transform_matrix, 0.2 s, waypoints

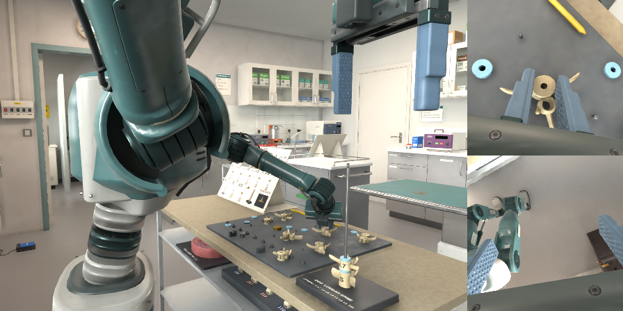R 257 -384 1255, 0 0 -100, 0 -100 0, 110. L 619 240 890, 45 55 -71, 78 -63 0, 24. Base. Camera -1 -672 1233, 31 95 -10, 95 -31 -1
right matrix: 1.000 0.000 0.000 0.257 0.000 -1.000 0.000 -0.384 0.000 0.000 -1.000 1.255; gripper: 0.110
left matrix: 0.444 0.777 0.446 0.619 0.549 -0.630 0.550 0.240 0.708 0.001 -0.707 0.890; gripper: 0.024
base: 0.000 0.000 0.000

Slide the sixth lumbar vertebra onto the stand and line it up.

right matrix: 1.000 0.000 0.000 0.258 0.000 -1.000 0.000 -0.384 0.000 0.000 -1.000 1.255
left matrix: 0.446 0.777 0.445 0.619 0.549 -0.630 0.549 0.240 0.707 0.000 -0.707 0.890; gripper: 0.021
